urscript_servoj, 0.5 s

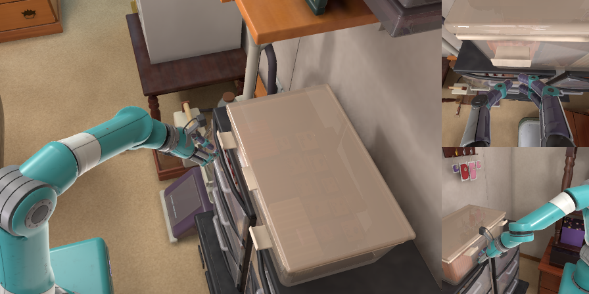R joints -42 13 105 -62 40 154, 478 246 125, 72 5 -69, 8 -100 1, 8, tips 0 -12 122, 10 11 123, -10 11 123. Torso joints 531. Camera 345 -304 946, 16 55 -82, 96 -27 1
servoj([-0.7412, 0.2218, 1.8341, -1.0904, 0.6976, 2.6964])
rq_move(236)
set_thumb([0.000, -0.012, 0.122])
set_index([0.010, 0.011, 0.123])
set_middle([-0.010, 0.011, 0.123])
set_torso([0.531])

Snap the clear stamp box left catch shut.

servoj([-0.7025, 0.2704, 1.6408, -0.9376, 0.7789, 2.4409])
rq_move(235)
set_middle([-0.010, 0.011, 0.124])
